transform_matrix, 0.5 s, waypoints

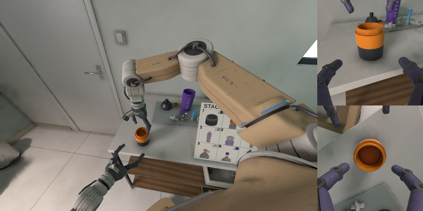R 453 -168 131, 0 0 -100, 96 28 0, 77, tips 0 -46 146, 0 48 146. L 399 -80 48, 53 -82 -24, -84 -54 0, 104, tips 0 61 146, 0 -60 147. Base. Head -33 39. Camera 93 -46 577, 65 -42 -63, -54 -84 0
right matrix: -0.283 0.959 0.002 0.453 0.959 0.283 0.000 -0.168 0.000 0.002 -1.000 0.131; gripper: 0.077; thumb: 0.000 -0.046 0.146; index: 0.000 0.048 0.146
left matrix: 0.131 -0.841 0.526 0.399 -0.203 -0.542 -0.816 -0.080 0.970 0.000 -0.241 0.048; gripper: 0.104; thumb: 0.000 0.061 0.146; index: 0.000 -0.060 0.147
base: 0.000 0.000 0.000
head: -0.568 0.679

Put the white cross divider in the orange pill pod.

right matrix: -0.779 0.628 0.004 0.457 0.628 0.779 0.001 -0.215 -0.003 0.003 -1.000 0.135; gripper: 0.045; thumb: 0.000 -0.034 0.146; index: 0.000 0.025 0.146
left matrix: 0.131 -0.841 0.526 0.399 -0.204 -0.542 -0.816 -0.080 0.970 0.000 -0.242 0.048
